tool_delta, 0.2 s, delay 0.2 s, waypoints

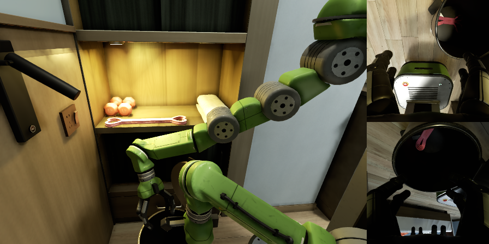R -82 586 462, 28 90 -34, 75 1 66, 75, tips 18 -45 147, 18 45 147, -18 45 146, -18 -45 147. L 41 519 301, 0 100 0, -9 0 100, 126, tips 18 74 147, 18 -74 147, -18 -74 147, -18 74 147. Camera 1008, 0 40 92, 100 -1 0

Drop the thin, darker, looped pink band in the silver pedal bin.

R494491464500500500501t500500500i500500500m500500500r500500500 L500500500500500500500
